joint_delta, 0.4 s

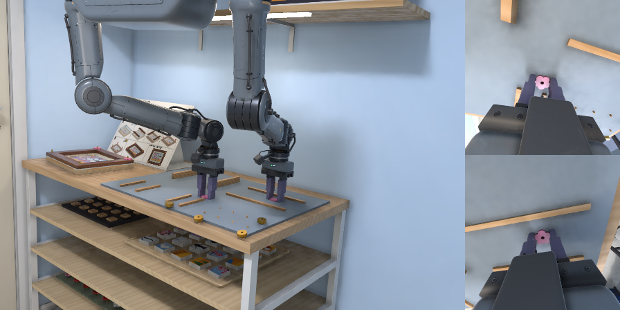R joints 3 0 -7 77 -1 -80 20, 433 -197 20, 0 0 -100, -21 -98 0, 30. L joints -2 0 -43 82 10 -80 26, 314 -6 21, 0 0 -100, -12 -99 0, 30. Torso joints 619. Base. Camera -841 -674 402, 88 44 -18, 46 -89 6

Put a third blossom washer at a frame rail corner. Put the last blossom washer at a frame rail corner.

R492500501542500467499470 L498509492541505467502470 B500500500
